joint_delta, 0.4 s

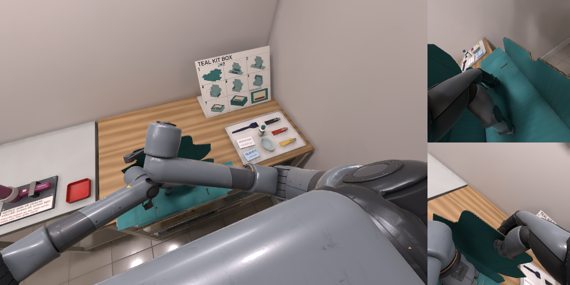R joints 21 17 -55 118 -7 -96 63, 467 16 1105, 3 1 -100, 100 -1 3, 0, tips 18 46 119, 25 60 124, 6 60 123, -14 60 121. L joints 29 42 -74 99 64 -35 -36, 398 23 867, 2 -2 -100, -2 100 -2, 96, tips 18 8 122, 29 -105 124, 6 -107 125, -18 -107 121. Torso joints 872. Base. Camera 114 -26 1613, 51 -20 -84, -36 -93 0

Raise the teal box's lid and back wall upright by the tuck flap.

R484506472513464503516500t502516493i499486495m500495498r500498499 L501508502516482480526492t501497500i500502501m500509501r500503500 B500500500
